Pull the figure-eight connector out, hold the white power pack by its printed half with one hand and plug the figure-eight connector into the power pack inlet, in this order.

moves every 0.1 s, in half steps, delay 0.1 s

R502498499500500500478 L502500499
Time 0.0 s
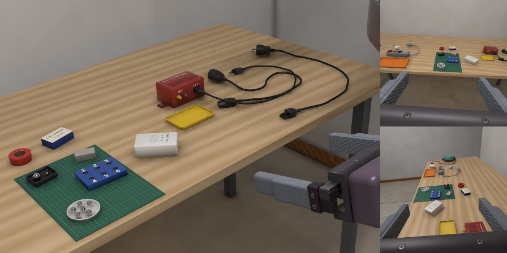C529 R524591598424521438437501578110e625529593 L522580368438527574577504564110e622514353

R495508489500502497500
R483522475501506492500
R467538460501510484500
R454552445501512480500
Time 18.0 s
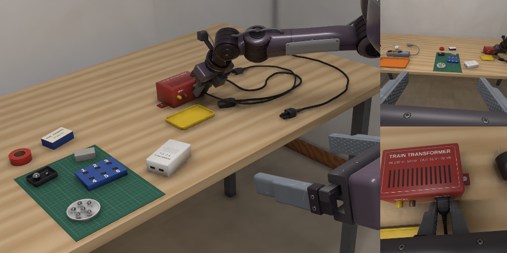C529 R497664595464581545578500563019e606616559 L522580368438527574577504564110e639538353

Le503544498
Le499546498
L502498503500500500478e498546497
R504500499 L497506517496504501500
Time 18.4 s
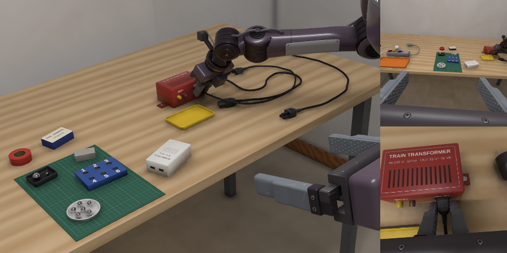C529 R497664595464581545578500563019e606616559 L522580368438527574577504564110e640548353

R508500494 L491516536493508500500
R514500488 L485526555491512501500
R519500482 L480534565488514504500
R525500473 L481538570485514503500
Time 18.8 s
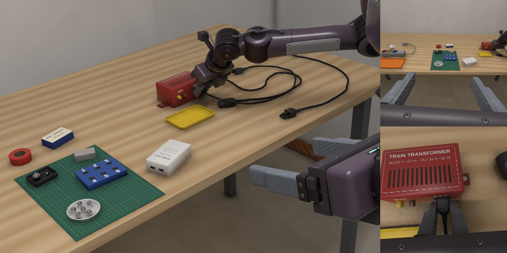C529 R497664595463581546578500563019e607615560 L519583375442530576580507559088e636550351

R530498466 L481540570487514502500
R531492464497498500500 L481540570487516502500
R520484466498494501500e523498491 L477540572485516503500e441504475
R510484469499482498500 L472540576485516503500
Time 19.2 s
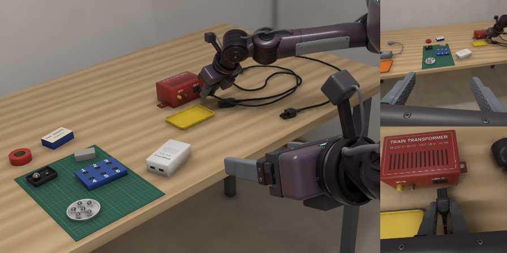C529 R502663589463581545578500563019e612614560 L515593391451537579587514548088e627548346

R500486468499470498500 L472540576485514503500
R494488467500466500500 L476540573487514502500
R491488467501464502500 L480538573487516502500
R491488470500462500500 L479538571485516503500
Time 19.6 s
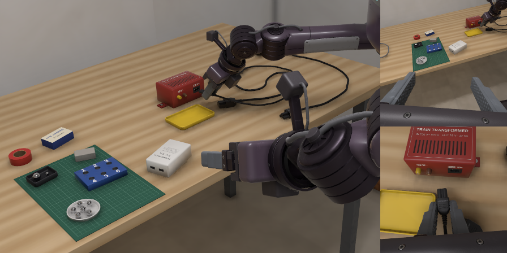C529 R502660581456582537564500577019e617615555 L508602408459545580591521535088e612549341

R491490470498462501500 L477538572485514503500
R489492471498464501500e488518459 L476540573485514503500
R489494471500464500500 L476538573485516503500
R489494471500462500500 L476538571486516500500
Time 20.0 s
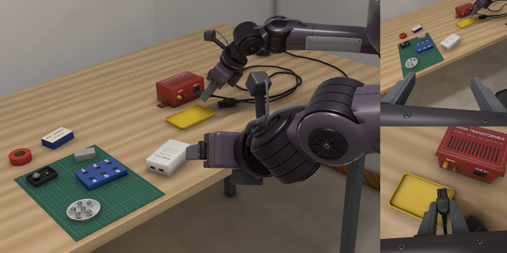C529 R500658574447581523539500592019e617617547 L503611424468553579594526521088e593551340

R492496471499462498500 L476540571487514502500e403506519
R492498471497462500500 L477540572485514503500e407504528
R491500470498464501500 L476536571485516503500
R493502469500464500500e474500516 L477538572485516503500
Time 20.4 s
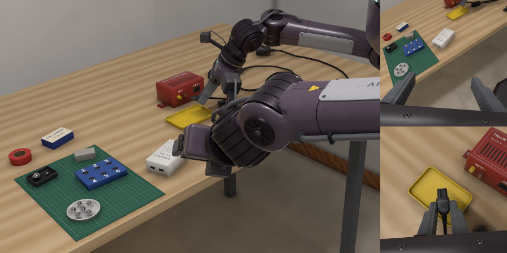C529 R497658567443582506511500599019e612620545 L497621440477561576596529506088e571553345

R494504470500462500500e471500521 L477540572485514503500
R494504470499462498500e470498526 L476540571485514503500e412502559
R494504470499462498500e468496527 L475538569485516503500
R494508470498464501500e471494532 L475536569485516503500
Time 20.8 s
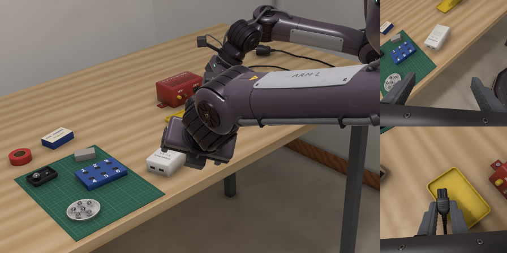C529 R495658560443582490482500598019e607619550 L491630456485569571595530491088e551554356

R494508470498464501500e476484553 L478538569487514502500
R495508469500462500500e478474569 L478538569487514502500
R496510471500462500500e473466573 L475538569486516505500
R496510471500464500500e470464568 L475538569486516505500
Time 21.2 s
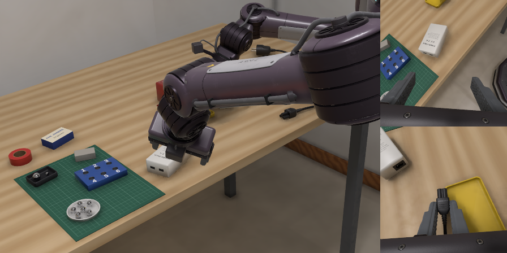C529 R493661553449582474455500589019e602616561 L485639472492576565592530476088e535556373

R496510471500464500500e463464563 L477538568485516503500
R496510471498462501500e457470547 L476538566485514503500
R498508470498462501500e452470539 L476538566485514503500
R498506472500468500500e454468535 L478532559488514504500
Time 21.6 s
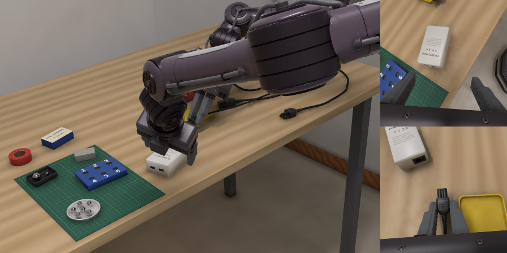C529 R492664547458582460431500572019e595608574 L479648488498583556588529461088e525558396

R498506477500472500500e456472528 L483528549490512502500
R501504480500478500500e462480519 L486520536492508503500
R501502487500484500500e471486511 L492512527495506503500
R501498492e482492505 L496506512
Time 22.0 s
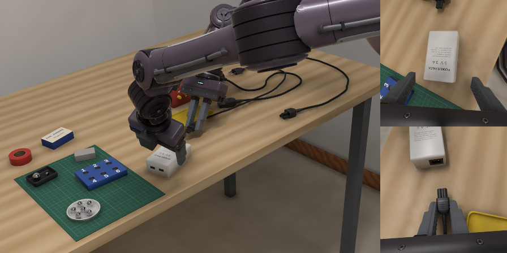C529 R491666542468582452417501556019e587602580 L474655500502587550583526451088e523560417

hold
L502498496500500500500
hold
hold
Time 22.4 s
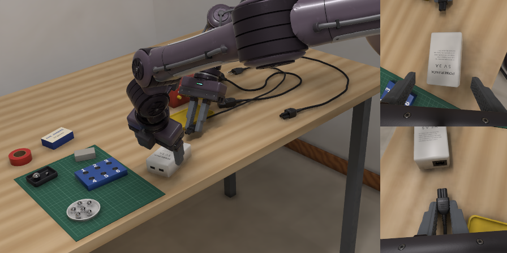C529 R491666541470581450415501553019e585601581 L474656502502587548582526450088e523561421

hold
hold
R503498498
R504496495 L505498497
hold
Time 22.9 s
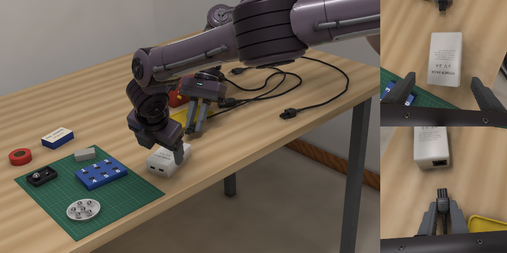C529 R491666541470581451415501553019e586601581 L474656502502587548582526449088e523561421

R502498496500498500500
hold
R502498499
R502498499 L503498498500500500496
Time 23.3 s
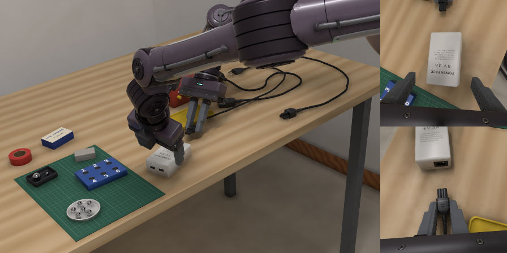C529 R491666541470581450415501552019e585601581 L474656502502587548582526450088e523561421

R499500496 L504502499
R498502494501500502500 L504506502
R497502492 L504508502
R499502491 L502508503
R499500491 L502510503
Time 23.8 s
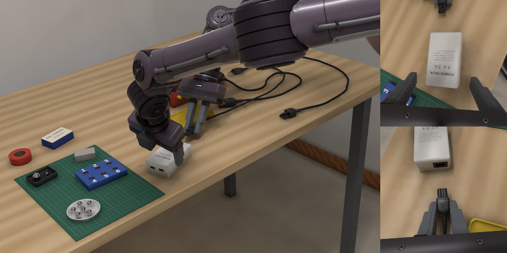C529 R490666540470582451415500552019e585602581 L474657502502587548582526449084e524562422

R497500492 L504510502
R497502492 L503508500
R499502491501498502500 L501506502
R499500491 L502506503
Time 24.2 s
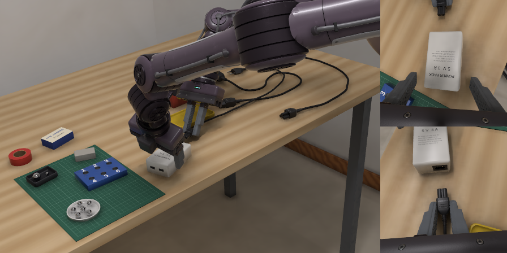C529 R489667539470581450415500552019e584602580 L474660503502588548582526450084e524564424

R497498492 L504508502
R497498492 L504508502500498500500
R499498491 L502508503
R499498491 L502508503
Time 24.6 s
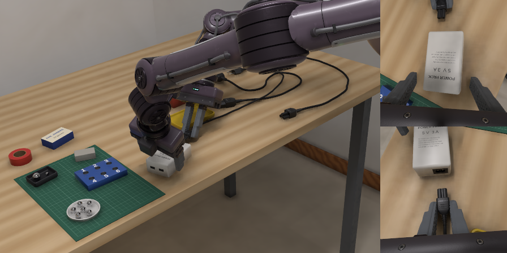C529 R488667537470582451414499551019e583603579 L474662505502588548583526450084e525565426

R497498492 L504508502
R497498492 L503508500
R499498491 L503508500
R499496491 L504508502
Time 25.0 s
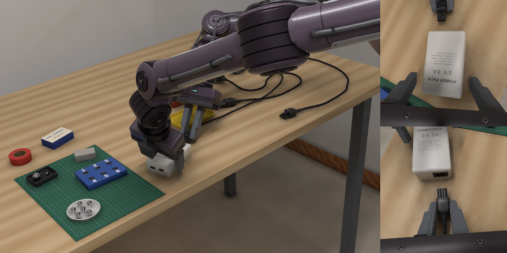C529 R487667536470582451414500551019e582603579 L474664506502588548583526450084e525567428

hold
R502498496
hold
hold
hold
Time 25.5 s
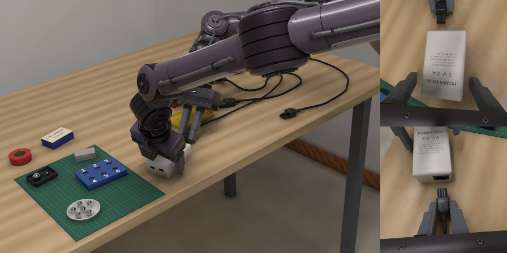C529 R487667535470582451414499551019e581603578 L474666506502588548583526450084e526568429

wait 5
L503498498500500500460
L503498498500500500460
L503498498500500500460
hold
hold
L503498498500500500460
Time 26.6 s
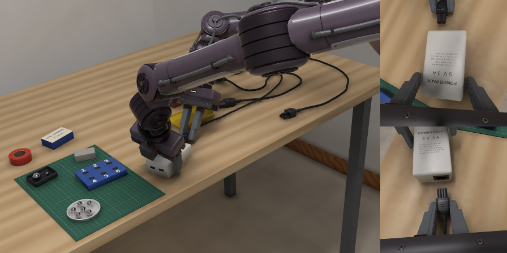C529 R487667535470582451414499551019e581603578 L474666506502588548583526450067e526568430

L503498498500500500490
L503498498501500502490
R502498499 L503498498501500502490
hold
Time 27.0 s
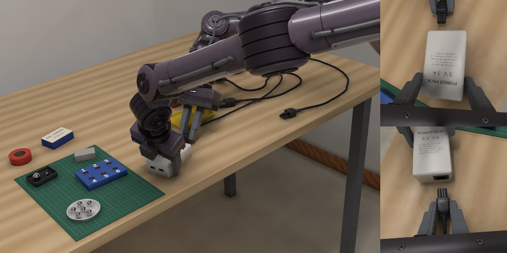C529 R487667535470582451414499551019e581603578 L474666506502588548583526450066e526568429

hold
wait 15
R498498490
R493500480499500498500
R492500481
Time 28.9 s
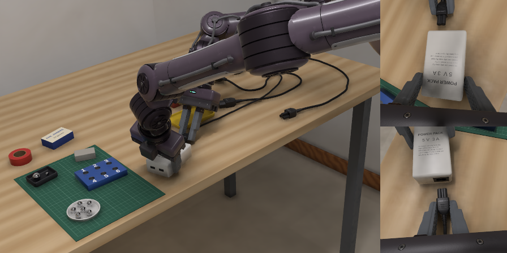C529 R486667533470581450414500551019e581604578 L474666506502588548583526450066e526568429

R492498486
R495498486
R495498486
R495496486
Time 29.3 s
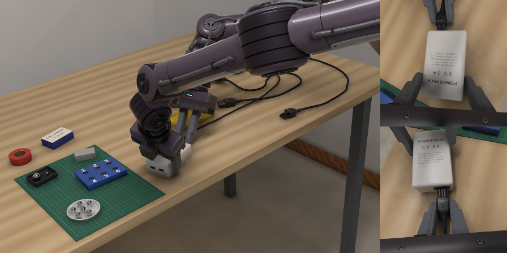C529 R484668530471582450414501551019e578604576 L474666506502588548583526450066e526568429

R495498486
hold
hold
hold
R499498491 L508498504
